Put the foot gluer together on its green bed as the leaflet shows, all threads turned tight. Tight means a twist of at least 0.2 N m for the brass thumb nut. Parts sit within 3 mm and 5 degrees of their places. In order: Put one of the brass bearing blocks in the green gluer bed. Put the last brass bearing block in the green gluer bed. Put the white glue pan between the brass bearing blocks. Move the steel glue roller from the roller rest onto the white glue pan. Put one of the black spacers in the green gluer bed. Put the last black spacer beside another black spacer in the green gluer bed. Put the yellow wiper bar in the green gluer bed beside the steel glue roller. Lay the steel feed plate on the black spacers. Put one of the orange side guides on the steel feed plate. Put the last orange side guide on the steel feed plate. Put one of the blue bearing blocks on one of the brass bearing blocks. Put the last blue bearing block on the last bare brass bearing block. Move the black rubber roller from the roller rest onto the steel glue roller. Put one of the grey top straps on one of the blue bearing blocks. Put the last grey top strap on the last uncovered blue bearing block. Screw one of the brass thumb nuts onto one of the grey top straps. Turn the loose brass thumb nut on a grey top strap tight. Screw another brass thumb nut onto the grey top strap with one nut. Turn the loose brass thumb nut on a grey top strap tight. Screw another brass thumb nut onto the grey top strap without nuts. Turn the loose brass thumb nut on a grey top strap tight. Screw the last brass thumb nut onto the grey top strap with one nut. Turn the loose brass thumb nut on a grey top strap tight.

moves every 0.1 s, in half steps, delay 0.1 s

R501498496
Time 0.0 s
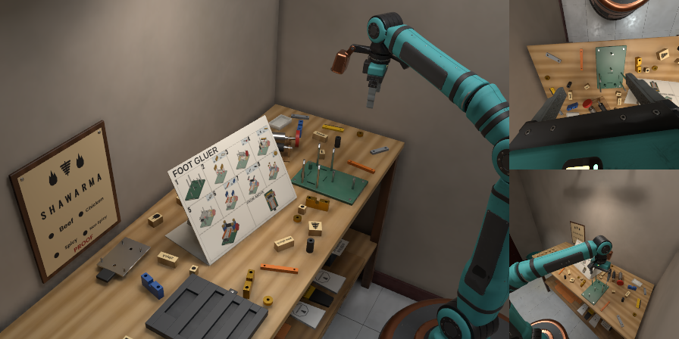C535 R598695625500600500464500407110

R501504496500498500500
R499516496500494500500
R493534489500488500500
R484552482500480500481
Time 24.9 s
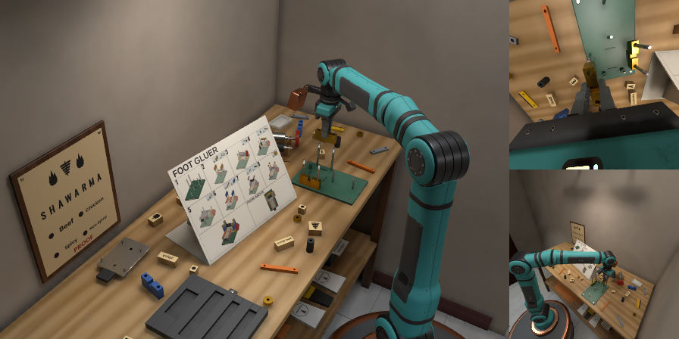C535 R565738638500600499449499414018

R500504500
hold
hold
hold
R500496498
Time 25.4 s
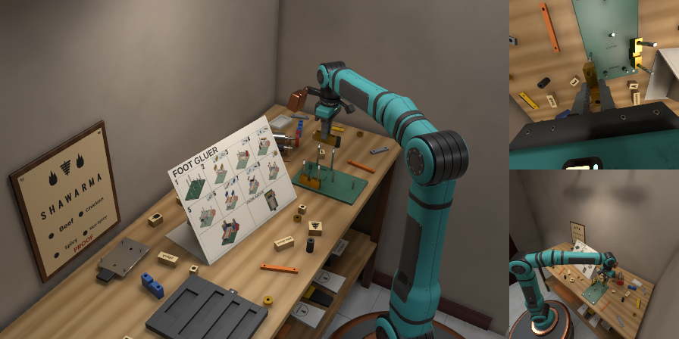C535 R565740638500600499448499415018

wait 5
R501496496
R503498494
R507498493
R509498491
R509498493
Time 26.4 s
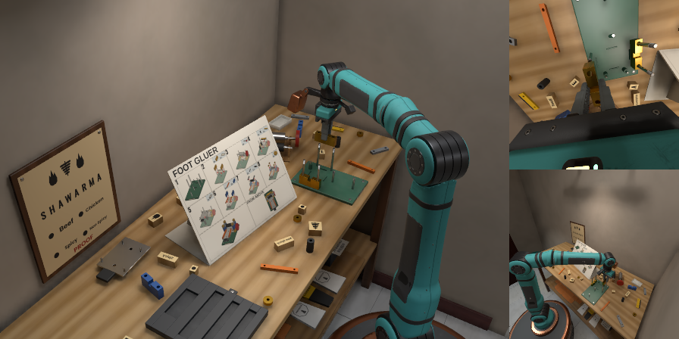C535 R566741638500600499448499415018

R507500493500498500500
R507502495
R505504495
R503506496
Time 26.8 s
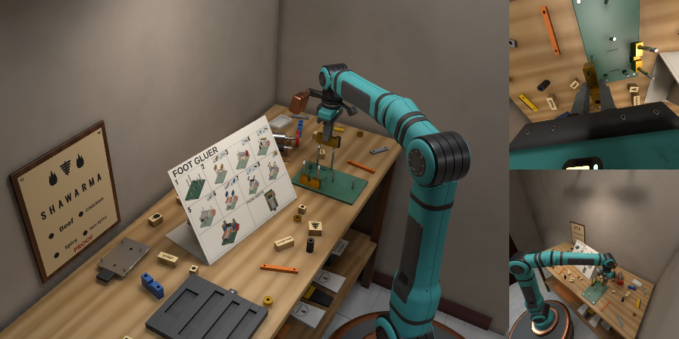C535 R567742637500600499449499414018

R501508496
R500508498
R500508498
R500508498
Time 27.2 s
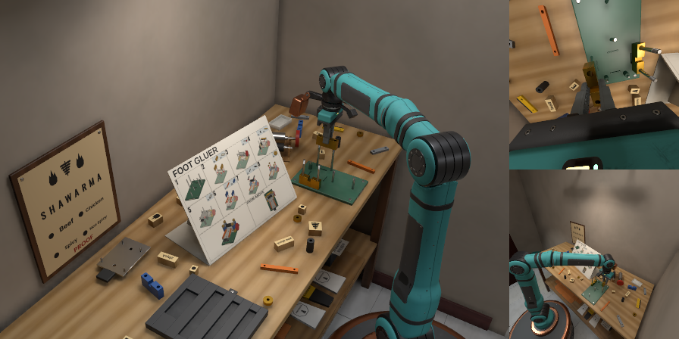C535 R567744637500600499449499414018

R501508496
R501508496
R500508498
R500508498
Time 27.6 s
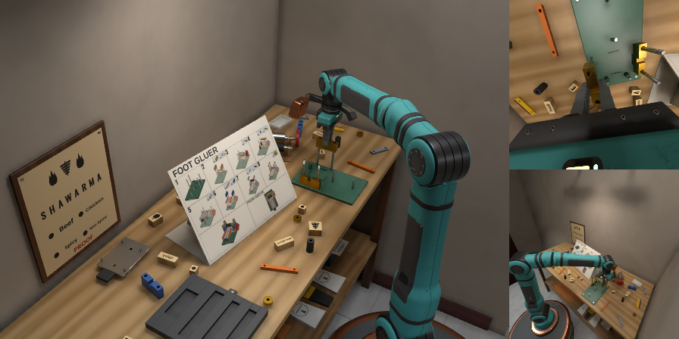C535 R567746637500600499449499414018

R500508498
R501504496
hold
hold
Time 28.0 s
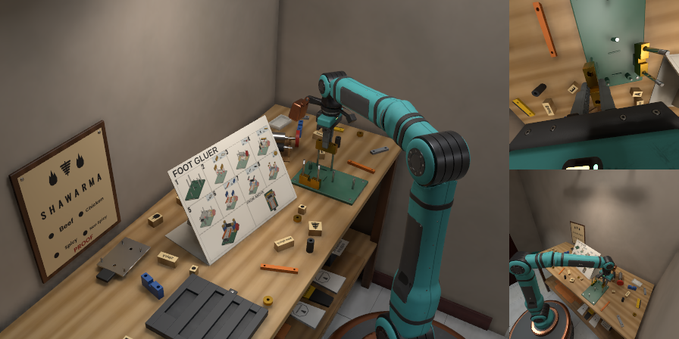C535 R567748637500600499449499414018

R500496498
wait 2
R501512496
R501530496
R501548496
R501554496
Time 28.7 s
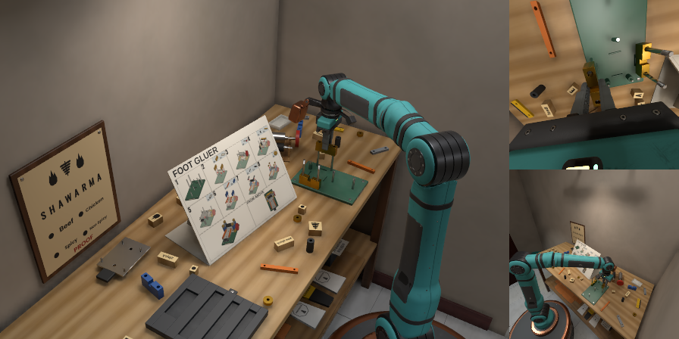C535 R567752637500600499449500414018

R500558498
R500556498
R500550498
R502538498
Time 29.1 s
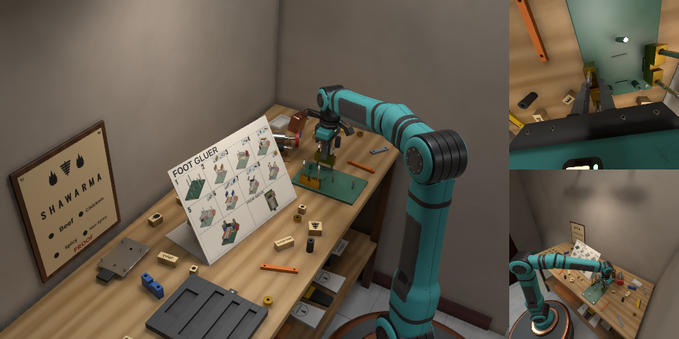C535 R567762637500600499449499414018

R503520496
hold
hold
R500500498500500500510
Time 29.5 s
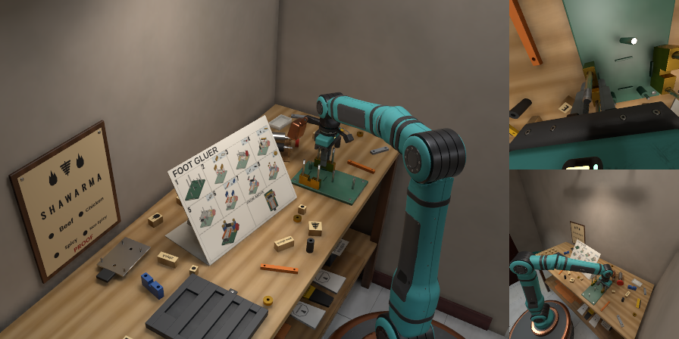C535 R567767637500600499449499414018

R500500498500500500509
hold
hold
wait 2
R501484496
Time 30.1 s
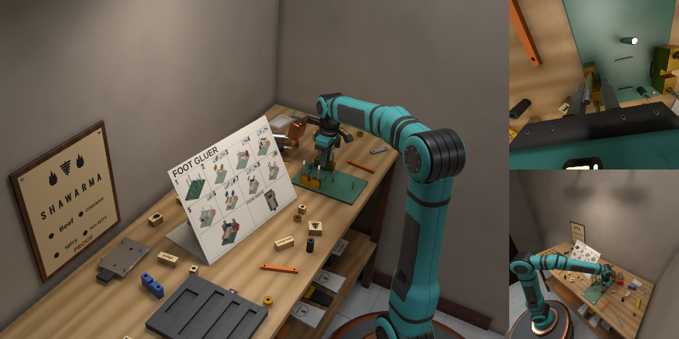C535 R567768637500600499449499414027

R501468496
R501444496
R500424498
R500406498
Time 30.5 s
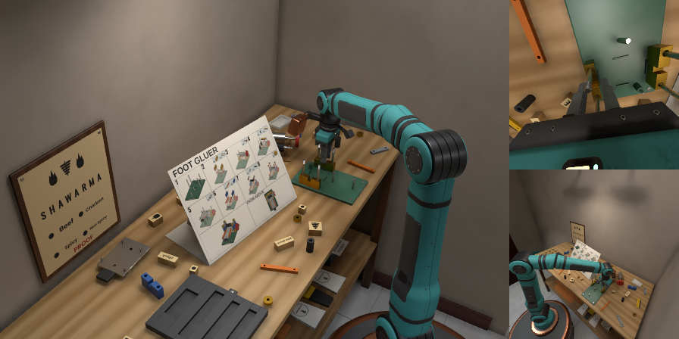C535 R567761637500600499449499414027

R500398500
R494412513500494500500
R485432532500484500540
R470458569500470500540
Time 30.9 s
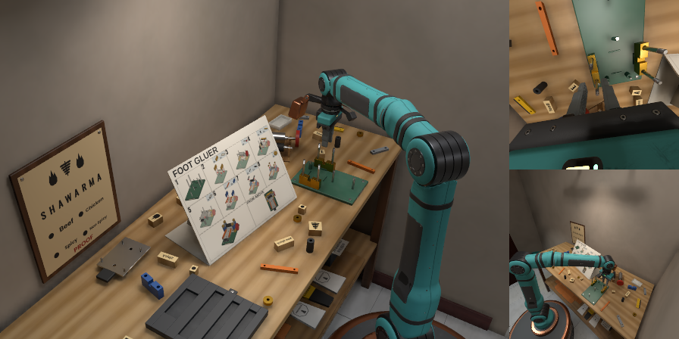C535 R566745638500600500451500413027

R456478601500458500540
R444498625500444500519
R439512637500432500500
R438520639500424500500
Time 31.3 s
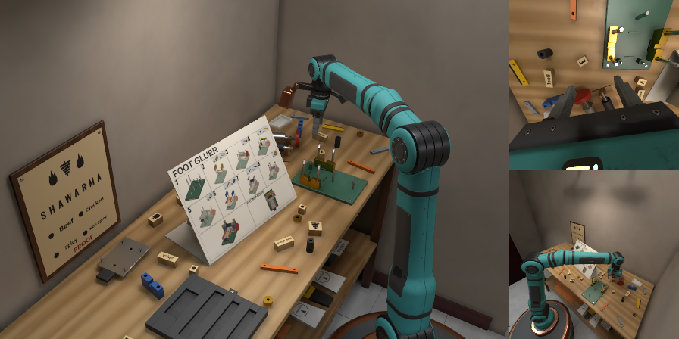C535 R558742657500600499477499403070

R441524637500420500500
R441528637502418500500
R441530637502418502500
R439534637502420502500
